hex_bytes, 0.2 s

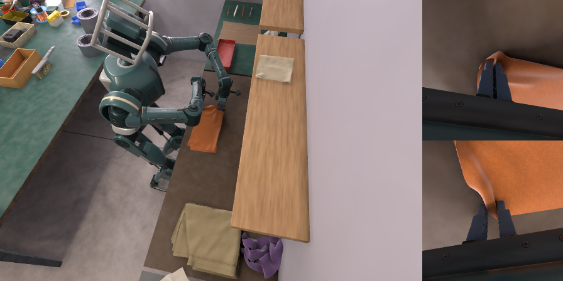R -54 1135 948, 11 99 -8, -17 -6 -98, 16. L 65 1123 932, -7 100 -4, -17 -5 -98, 2. Base. Camera 1929, 0 85 53, 100 0 0

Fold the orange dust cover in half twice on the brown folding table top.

80480D7F57F18047FDDED800800800800800800F80800800800
